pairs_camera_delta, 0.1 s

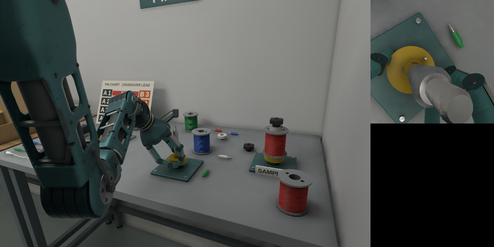R -25 117 718, 56 79 25, 3 28 -96, 36, tips 0 -62 152, 8 4 152, -7 4 152. Base. Camera 377, -6 -95 -31

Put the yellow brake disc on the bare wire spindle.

position x=+0 y=+1 z=+0 rotation rx=-0.1 ry=+0.0 rz=+0.0 grip=-13 thumb thumb_x=+0 thumb_y=-8 thumb_z=+1 index index_x=-6 index_y=-4 index_z=-4 middle middle_x=+6 middle_y=-4 middle_z=-4 | base forward=+0 left=+0 turn_left=+0.0
